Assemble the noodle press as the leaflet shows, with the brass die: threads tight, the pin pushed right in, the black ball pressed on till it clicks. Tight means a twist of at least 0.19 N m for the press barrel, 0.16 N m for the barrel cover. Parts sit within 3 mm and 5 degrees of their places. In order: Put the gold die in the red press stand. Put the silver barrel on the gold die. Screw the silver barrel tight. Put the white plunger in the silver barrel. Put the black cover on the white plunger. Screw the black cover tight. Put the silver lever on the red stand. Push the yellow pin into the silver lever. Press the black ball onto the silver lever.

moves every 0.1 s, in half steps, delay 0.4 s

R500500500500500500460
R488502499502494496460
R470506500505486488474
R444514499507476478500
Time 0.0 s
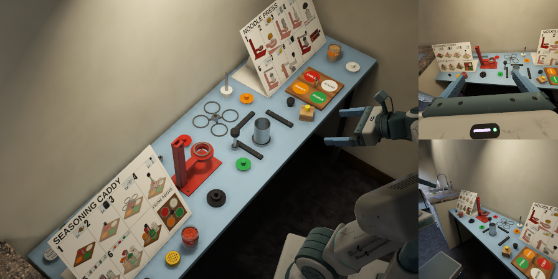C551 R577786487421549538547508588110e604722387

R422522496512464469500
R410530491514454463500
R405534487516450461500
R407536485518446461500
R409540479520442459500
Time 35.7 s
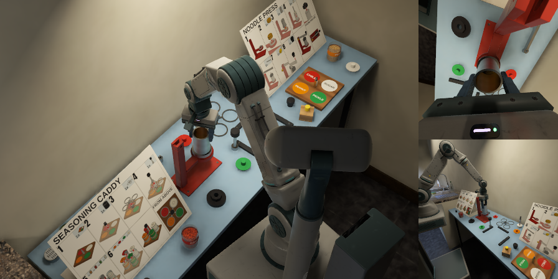C551 R484856537500600501412499548057e512734482

R498502498500620502500
R498502498500620502500
R498502498500620502500
R498502498500620502500
R498502500500620502500
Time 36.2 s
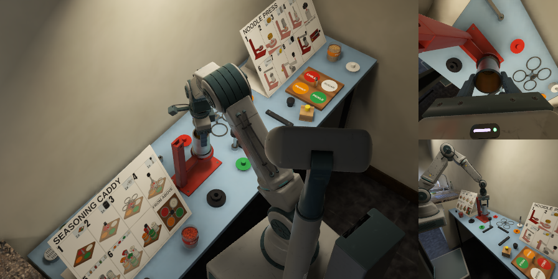C551 R485856536500600501487499599057e505735478

R498502500500620502500
R498502500500602502500
R498502500500558502500
R498500500500520502500
hold
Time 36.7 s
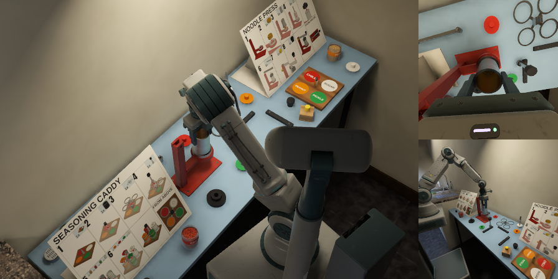C551 R485856536500600501585500552057e493739471

hold
R498500500500500502512
hold
hold
hold
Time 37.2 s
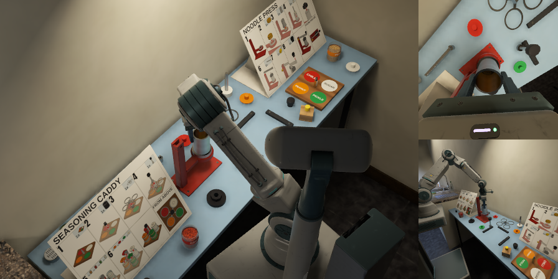C551 R485856536500600501596500528057e491741469

R502502500500482500500
R500502500500438500500
R500500500500400500500
R502498500502382500500
R502498500502380498500
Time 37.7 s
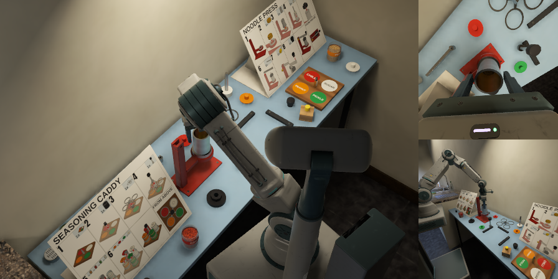C551 R484856536499600501595500531069e491740470

R500500500502380498500
R500500500500380498500
R500500500500380500500e545488526
R500498500500380500500
R500500500500380500500
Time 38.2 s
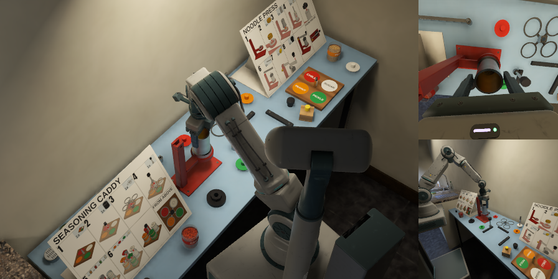C551 R484856536499600502529498596069e500737474

R500500500500380498500
R500500500500380498500
R500500500500380500500
R500500500500380500500
R500500500500380500500
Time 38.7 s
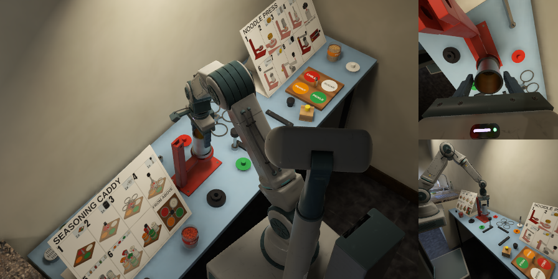C551 R484856536499600501439498580069e508735479

R500500500500380500500
R500500500500380500500
R502500500500380500500
R500500500500380498500
R500500500500380498500
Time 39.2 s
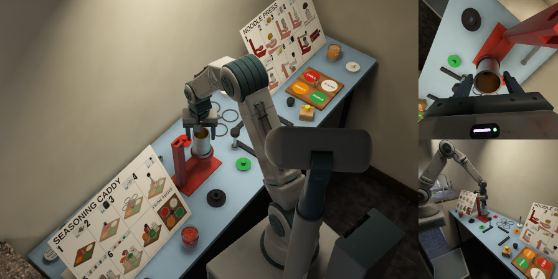C551 R484856536499600501403499477069e518734485

R500500500500380500500
R500498500500380500500e545508524
R500498500500380500500
R500500500500380500500
R500502500500380500500
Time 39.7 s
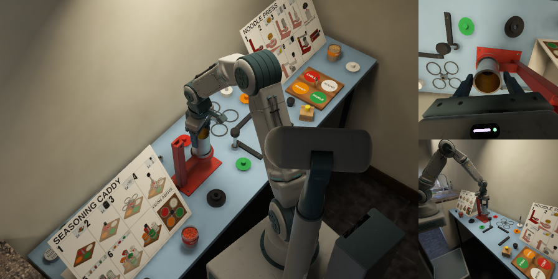C551 R484856536499600501471501404069e527735491

R500500500500380500500
R500500498500380500500
R500500500500380500500
R502500500500380500500
R500500500500380500500
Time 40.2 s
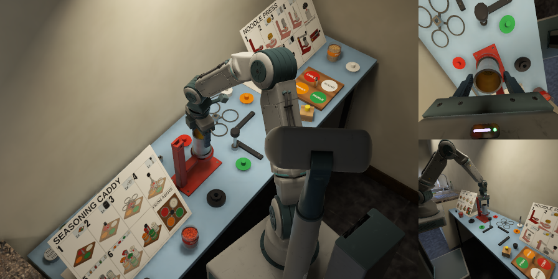C551 R484856536499600501561501421069e535737496

R500500500500398500500
R500500500500440500500
hold
hold
R500500500500502500478
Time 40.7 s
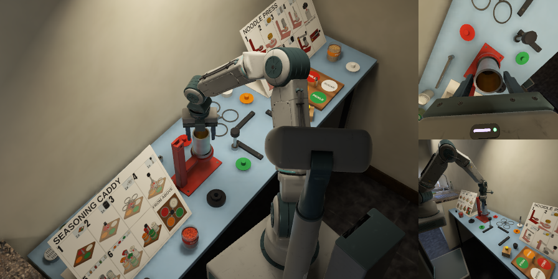C551 R484856536499600501599501512069e544742502

hold
hold
hold
R498500500500502500500
R498500500500538500500
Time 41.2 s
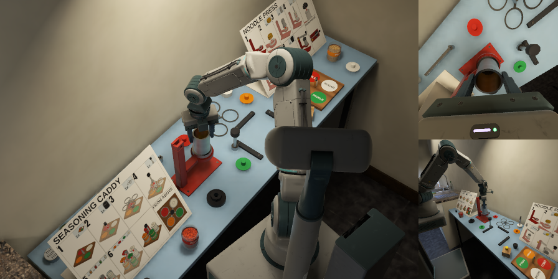C551 R484856536499600501596500528057e546744503

R498500500500582502500
R500500500500612502500
R500500500500620500500
R500500500500620500500
R500500500500620500500
R500500500500620500500e467486478
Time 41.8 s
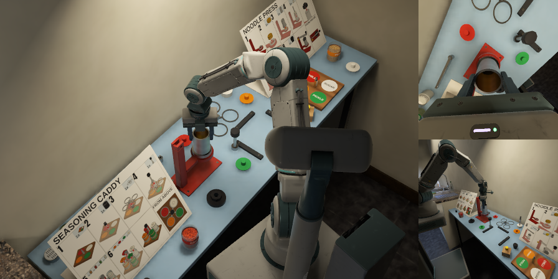C551 R484856536499600501598501482057e542741500

R500500500500620500500
R500500498500620500500
R500500498500620500500
R500500498500620500500
R502500498500620500500
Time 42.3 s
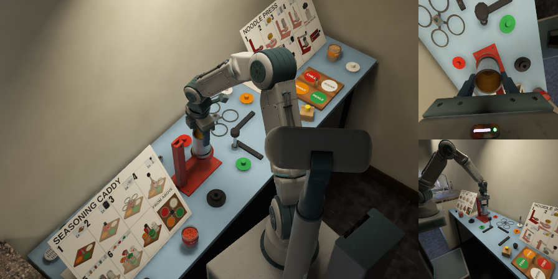C551 R484856536499600501534501406057e533737495

R502500498500620500500
R500500498500622500500
R500500496500620500500
R500500496500620500500
R500500496500620502500
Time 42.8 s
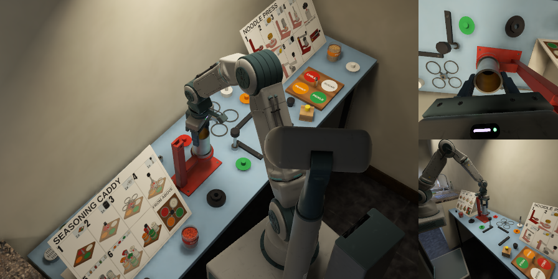C551 R484856537499600501436500424057e524735489

R500500496500620502500
R500500496500620502500
R498500496500620502500
R498500496500620502500e473502485
R498500496500620502500
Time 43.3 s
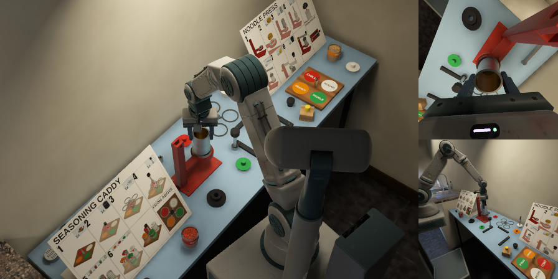C551 R484856537500600502402499518057e514734483

R498500498500620504500
R498500498500620504500
R498502498500620502500
R498502498500618502500
R498502498500608502500
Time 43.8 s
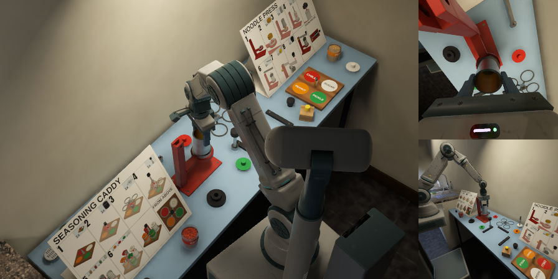C551 R484857537500600501466499594057e506735478

R498502498500592502500
R498500498500576502500
R498500500500566502500
R498500500500554502500
R498500500500542502500
